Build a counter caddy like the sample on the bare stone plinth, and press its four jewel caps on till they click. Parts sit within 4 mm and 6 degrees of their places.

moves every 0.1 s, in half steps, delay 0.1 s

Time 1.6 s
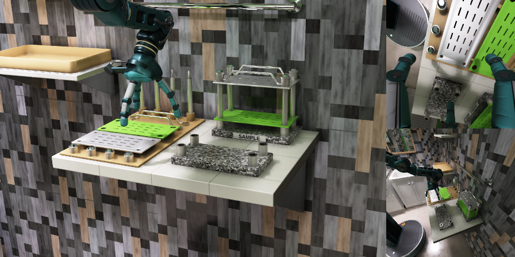C519 R463600587500600500559500581148t500416653i573542653m427542653e443517548

hold
R505500503503494499500
R512500507507482499500
R515500510512474499500
R518500509513470498500
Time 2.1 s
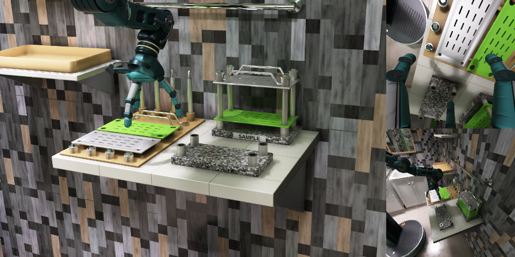C519 R465600588500600504551497586148t500416653i573542653m427542653e443518548

R519500508511466497500
R517500507511466497500
R515498506509466496500
R515496501507466495500
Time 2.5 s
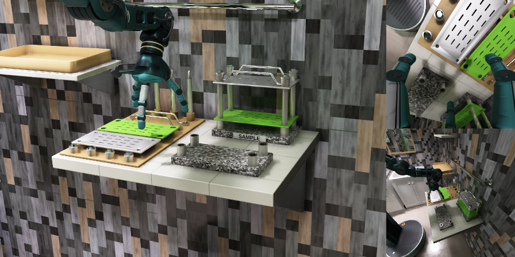C519 R469600590500599513525487596148t500416653i573542653m427542653e441523544

R515494501506466497500
R515494497505466496500
R514492494505466496500
R514492491502466496500
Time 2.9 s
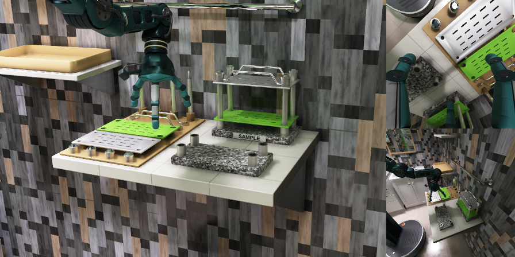C519 R472599590499599517502483599148t500416653i573542653m427542653e440526542

R513492489500464496500
R512490486497464496500
R514488482496466495500
R513488480494466494500
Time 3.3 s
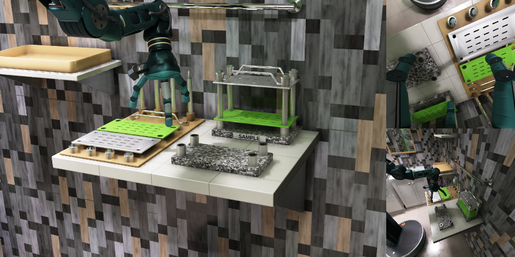C519 R475597587497599516474484595148t500416653i573542653m427542653e439530539

R513486475494466494500
R512484473491468495500
R513484471489468494500
R512482468488468493500
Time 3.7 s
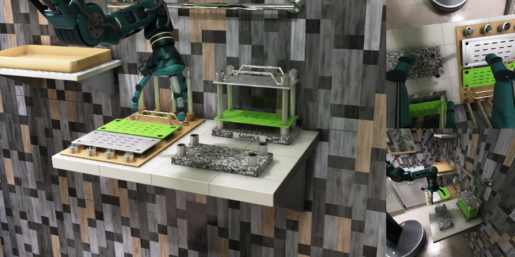C519 R478593581498600509451491587148t500416653i573542653m427542653e437534535

R512484468487472495500
R510486473488478496500
R507492483492486498500
R501498494
